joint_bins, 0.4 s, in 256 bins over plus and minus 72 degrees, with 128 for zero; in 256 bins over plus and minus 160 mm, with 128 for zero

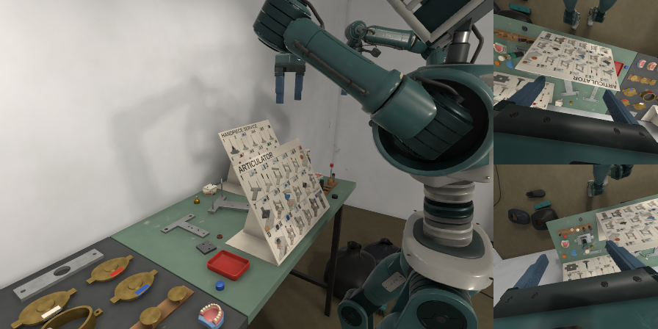R joints -5 120 30 110 -53 99 -147, 334 -345 440, 1 0 -100, 0 100 0, 110. L joints 124 13 -94 83 -57 97 -109, 413 3 437, 1 0 -100, 0 100 0, 110. Torso joints 489. Base. Camera 38 770 510, 54 -78 -32, -82 -57 -1

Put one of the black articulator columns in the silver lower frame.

130 126 127 129 127 129 128 255 129 128 128 129 128 128 129 255 128 196 167 128
